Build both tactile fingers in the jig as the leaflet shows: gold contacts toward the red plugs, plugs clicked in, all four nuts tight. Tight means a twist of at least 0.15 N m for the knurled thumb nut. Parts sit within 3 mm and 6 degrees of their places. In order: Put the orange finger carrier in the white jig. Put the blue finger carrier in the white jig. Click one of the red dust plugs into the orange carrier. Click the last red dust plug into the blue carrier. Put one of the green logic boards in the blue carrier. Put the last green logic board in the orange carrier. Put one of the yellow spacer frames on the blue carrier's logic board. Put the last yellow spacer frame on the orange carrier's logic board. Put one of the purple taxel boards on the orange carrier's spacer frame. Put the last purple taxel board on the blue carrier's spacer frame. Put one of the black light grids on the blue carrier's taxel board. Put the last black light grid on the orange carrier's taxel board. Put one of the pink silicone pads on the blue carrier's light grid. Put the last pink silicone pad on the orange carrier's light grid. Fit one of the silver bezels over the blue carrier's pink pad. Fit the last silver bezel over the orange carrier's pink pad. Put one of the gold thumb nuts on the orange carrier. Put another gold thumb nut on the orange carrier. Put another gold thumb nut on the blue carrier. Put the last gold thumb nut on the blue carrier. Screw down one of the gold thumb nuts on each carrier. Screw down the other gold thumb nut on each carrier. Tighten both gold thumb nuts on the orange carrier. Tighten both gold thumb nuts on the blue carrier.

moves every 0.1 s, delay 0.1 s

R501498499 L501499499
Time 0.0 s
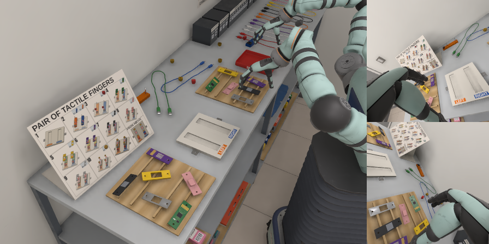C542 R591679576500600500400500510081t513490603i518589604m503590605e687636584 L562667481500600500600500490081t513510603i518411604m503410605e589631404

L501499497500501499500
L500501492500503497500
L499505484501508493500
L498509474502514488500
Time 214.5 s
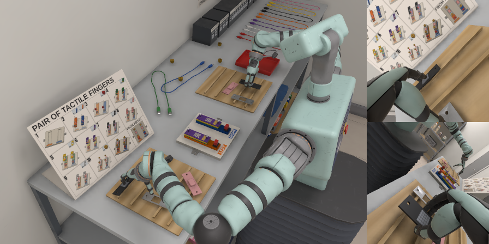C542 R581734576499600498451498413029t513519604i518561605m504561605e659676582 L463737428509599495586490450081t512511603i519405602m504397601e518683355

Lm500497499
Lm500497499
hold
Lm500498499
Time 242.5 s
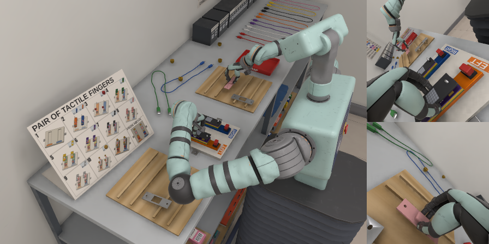C542 R559734582498600502419497558014t512526604i518551605m504553605e651677585 L516734493500600501451500413029t512481604i518440605m503439605e501706403

L500499499
Rt502509498 L499499498
Rt502510497 L500500498
Rt502511497i499492498m500497500 L502500499
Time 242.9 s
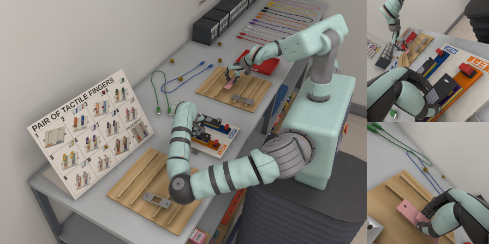C542 R559734582498600502419497558014t512526604i518552605m504553605e651677585 L516734493500600501451500413029t512481604i518440605m503439605e501706403

hold
Ri500492497 L500499498
Rt501509498m500497499
Rt501507498i500494498m500498499 L500499499
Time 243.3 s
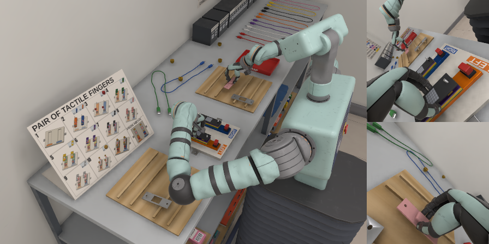C542 R559734582498600502419497558014t512526604i518551605m504553606e651677585 L516735493500600501451500413029t512481604i518440605m503439605e501707402

Rt501506498i499495498
Rt501506499i499496499m500499500
hold
Rt502509497i500494498m500498499 Lt503486497
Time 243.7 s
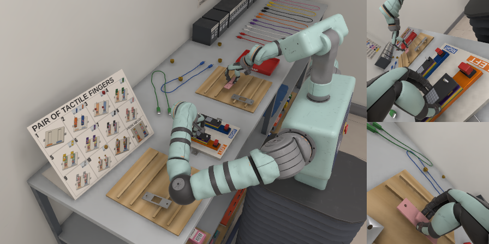C542 R559734582498600502419497558015t512525605i517552605m504553606e651677585 L516735493500600501451500413029t512481604i518440605m503439605e501707403

Rt502508498i500494498 L501499499
Rt501506498i500495498m500499499 L501501499501499500500
Rt501507498 L501504499502499500500
Rt501510497i500493498m500498499 L500504499
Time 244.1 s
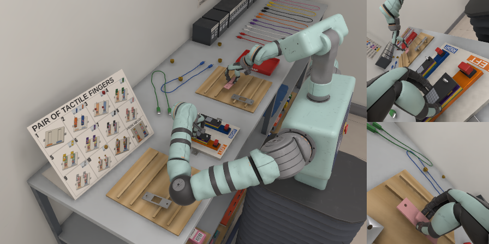C542 R559734582498600502419497558015t513525604i518552605m504553605e651677585 L516736493500600502452502412029t513482604i518440605m503439605e502708402

Rt501513496i500491497m500497499
Rt502514496i499490497m500496499 L501500499
Rt502514496
Rt502514496
